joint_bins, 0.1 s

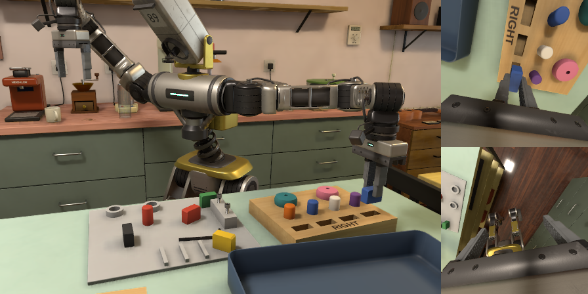R joints 154 38 -120 97 138 -99 50, 358 -186 323, 0 0 -100, 0 -100 0, 110. L joints 85 120 -78 96 -86 97 -58, 173 621 98, 0 0 -100, -56 -83 0, 18. Torso joints 361. Base. Camera 1003 766 408, -80 -54 -27, -56 83 1

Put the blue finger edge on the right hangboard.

128 129 128 130 128 129 128 255 133 128 120 129 125 124 128 0 130 128 128 128
